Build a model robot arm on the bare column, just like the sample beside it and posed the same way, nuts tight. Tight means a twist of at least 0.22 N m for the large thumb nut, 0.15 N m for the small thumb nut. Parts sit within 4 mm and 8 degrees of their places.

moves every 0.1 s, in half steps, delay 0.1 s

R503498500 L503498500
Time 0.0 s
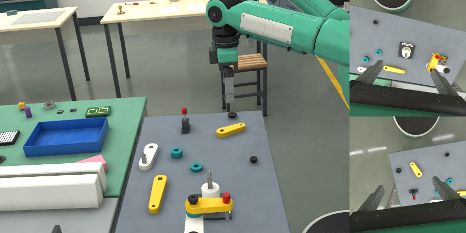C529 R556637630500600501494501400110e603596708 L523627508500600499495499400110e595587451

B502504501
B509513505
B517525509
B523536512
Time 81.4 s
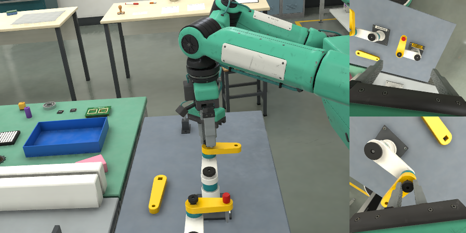C529 R509684536501600501442500581024e537604621 L505627460500600500504500400110e582587409

R500498500500618500500
R500498500500618500500e513466482
R499498501500618500500
R499498501500616500500
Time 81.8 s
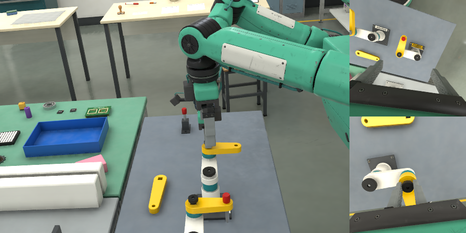C529 R509684536501600501527499596024e540597618 L505627460500600500504500400110e582587409

R499498501500618500500
R500498500500618500500e519460471
R500498500500610500500
R499498501501568501500
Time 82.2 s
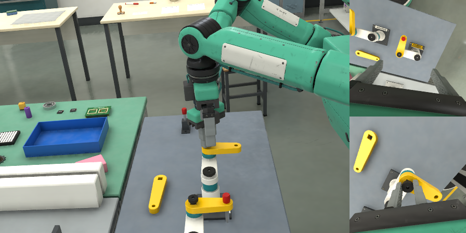C529 R509684536501600500591499541024e544588613 L505627460500600500504500400110e582587409

R499498501501524501500
hold
hold
R499498501500500500513
hold
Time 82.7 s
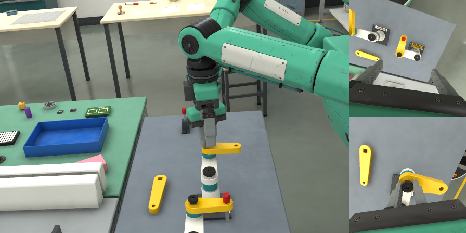C529 R509684536501600501595499531024e545587612 L505627459500600500504500400110e582587409

hold
hold
R506498503500472500500
R506498503500424500500
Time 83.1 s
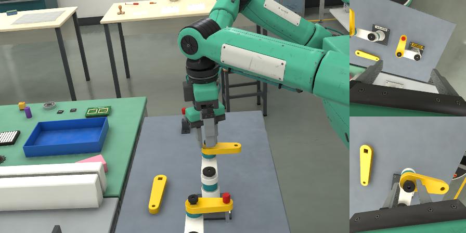C529 R509684536501600501594499533037e544588612 L505628459500600500504500400110e582587409

R503498503500392500500
R500500503499384501500
R501500501499384501500
R504498501500382500500e483538517
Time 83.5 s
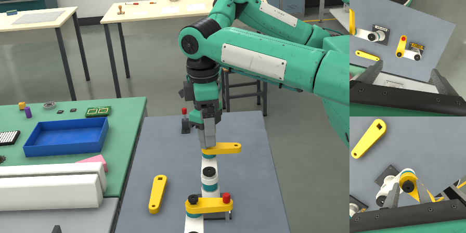C529 R509684536501600500542499591037e539597618 L505628459500600500504500400110e582587409

R504498501500382500500
R501498501500382500500
R503500503500382500500e486534511
R503500503500382500500
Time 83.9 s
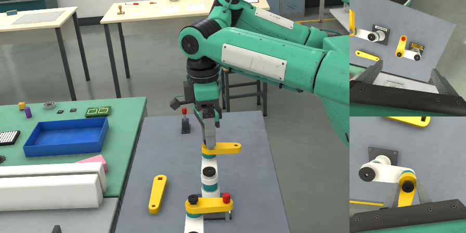C529 R509684536501600501455499590037e537604621 L505627459500600500504500400110e582587409

R501498501500382500500
R501498501500384500500e490532507
R503500503500384500500
R503498503499382499500
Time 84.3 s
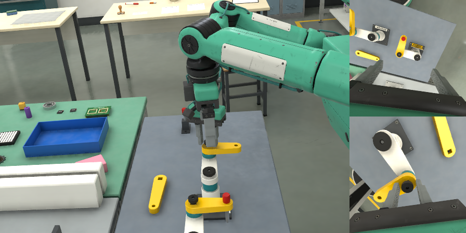C529 R509684536500600501402500521037e534611623 L505628459500600500504500400110e582587409

R503498503499384499500e491526505
R501500501500382500500
R503500500500382500500
R501498501500384500500e494522503
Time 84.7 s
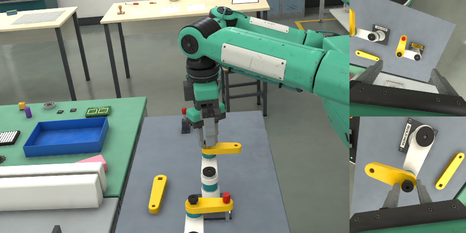C529 R509684536500600501423501437037e533617625 L505627460500600500504500400110e582587409

R501498501500382500500
R503498503500382500500
R503500503499382499500e494524503
R501498501500382500500
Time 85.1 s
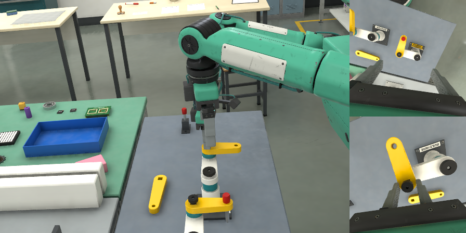C529 R509684536500600501501501400037e532621626 L505628459500600500504500400110e582587409

R501498501499410501500
R504498501500456500500
R503498503
hold
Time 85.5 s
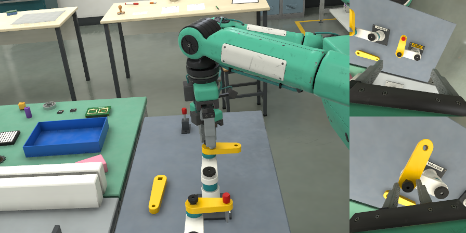C529 R509684536500600501552501414037e531623626 L505627459500600500504500400110e582587409

hold
R501498501500500500463
hold
hold
